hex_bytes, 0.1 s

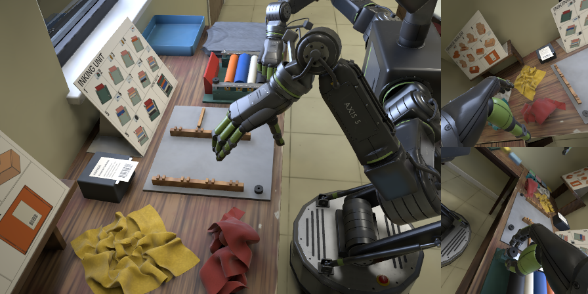R 147 738 1131, -1 100 0, -28 0 -96, 32, tips 15 23 125, 24 70 126, 6 70 126, -10 40 66, -21 39 59. L 32 500 553, -1 100 0, 99 1 10, 96, tips 15 12 123, 21 -106 124, 4 -106 125, -13 -107 122, -28 -104 102. Base. Camera 829, -3 67 74, 100 5 0

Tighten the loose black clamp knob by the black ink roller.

8008008008037FA574AA8800800800800800800800800800800800800800800800800800800800800800000800800800800800800800800800800800800800800800800800800
